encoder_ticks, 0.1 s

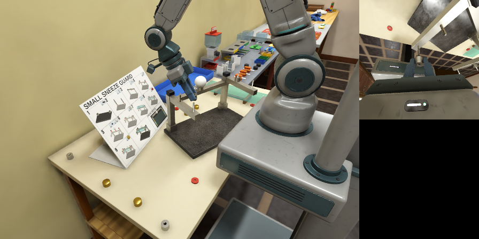R joints -18 22 0 124 -6 62 -5, 352 70 268, -42 -23 -88, 45 -89 2, 22. Torso joints 607. Base. Camera -33 638 630, 51 -65 -56, -80 -61 -2
1844,2301,2044,3462,1977,2750,1994,22,607,0,0,2048

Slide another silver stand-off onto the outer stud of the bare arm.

1842,2316,2042,3471,1972,2728,2001,0,607,0,0,2048
